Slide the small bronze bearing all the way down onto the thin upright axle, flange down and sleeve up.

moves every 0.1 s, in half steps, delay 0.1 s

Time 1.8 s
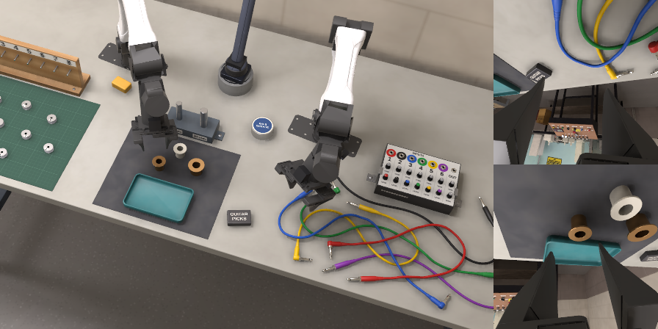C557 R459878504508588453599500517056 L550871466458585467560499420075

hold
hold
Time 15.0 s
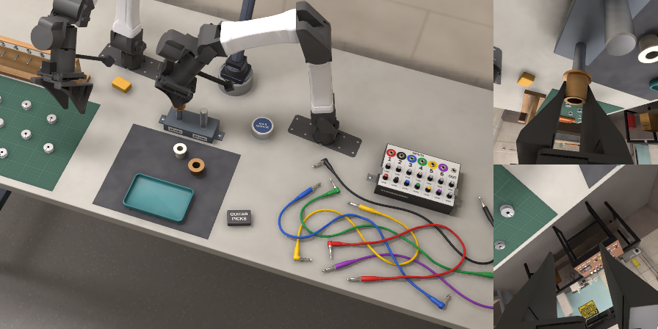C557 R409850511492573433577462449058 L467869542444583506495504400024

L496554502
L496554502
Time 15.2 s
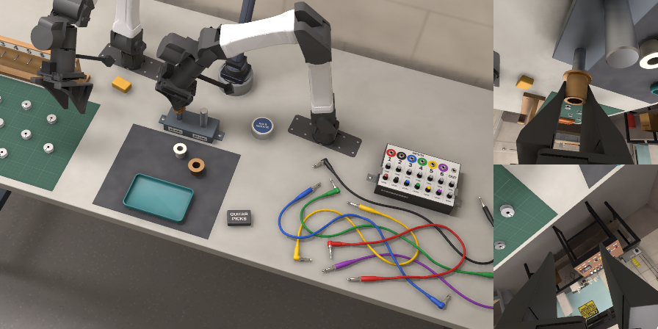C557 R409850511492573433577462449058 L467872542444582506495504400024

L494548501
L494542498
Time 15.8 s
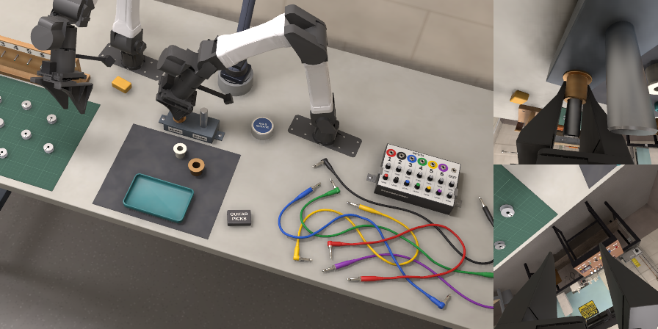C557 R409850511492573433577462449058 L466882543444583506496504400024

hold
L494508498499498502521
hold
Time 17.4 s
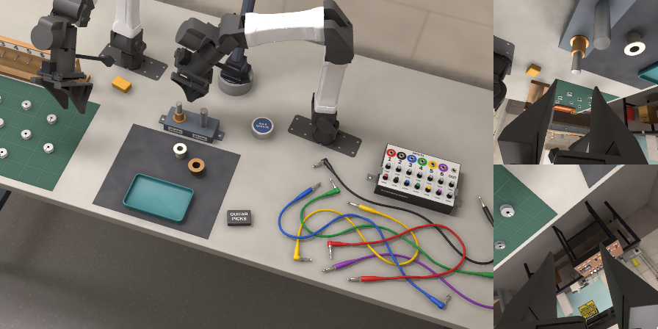C557 R409850511492573433577462449058 L477857542440580506495504400045

L521502497
hold
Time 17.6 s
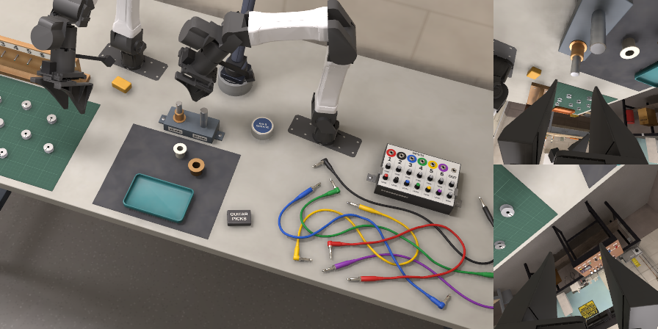C557 R409850511492573433577462449058 L479857542442581506495504400045

hold
hold
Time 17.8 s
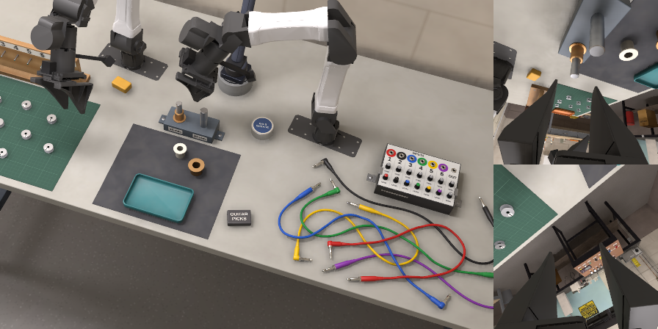C557 R409850511492573433577462449058 L480857542443582506495504400045

hold
hold
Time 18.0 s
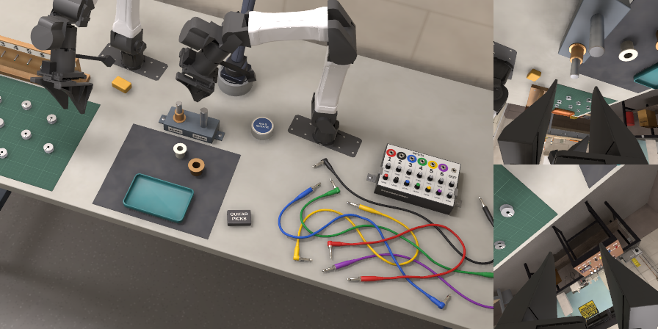C557 R409850511492573433577462449058 L480857542443582506495504400045

hold
hold
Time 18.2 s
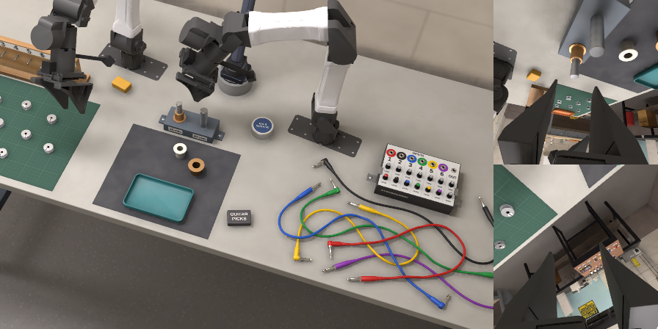C557 R409850511492573433577462449058 L480857542443582506495504400045

hold
hold
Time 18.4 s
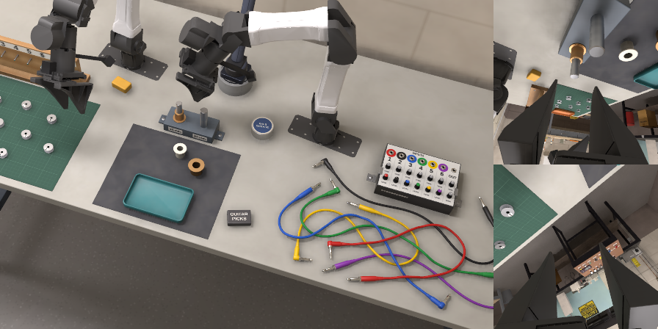C557 R409850511492573433577462449058 L480857542443582506495504400045

hold
hold
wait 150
done
